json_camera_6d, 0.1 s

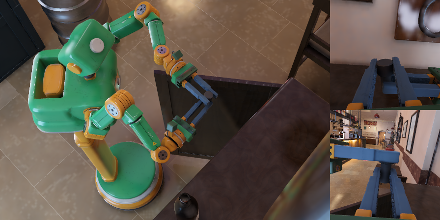R 134 -25 1444, 65 -72 22, 75 58 -33, 16. L 144 -39 1414, 68 64 -35, -73 56 -39, 27. Camera 2712, -8 -41 -91
{"right": {"position": [0.134, -0.025, 1.444], "rotation": [-0.110, -0.376, -0.920, 0.749, 0.578, -0.325], "gripper": 0.016}, "left": {"position": [0.144, -0.039, 1.414], "rotation": [0.052, -0.522, -0.851, -0.730, 0.562, -0.389], "gripper": 0.027}}

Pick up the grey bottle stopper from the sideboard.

{"right": {"position": [0.134, -0.025, 1.444], "rotation": [-0.112, -0.377, -0.920, 0.748, 0.578, -0.327], "gripper": 0.000}, "left": {"position": [0.144, -0.040, 1.414], "rotation": [0.053, -0.522, -0.851, -0.729, 0.562, -0.391], "gripper": 0.000}}
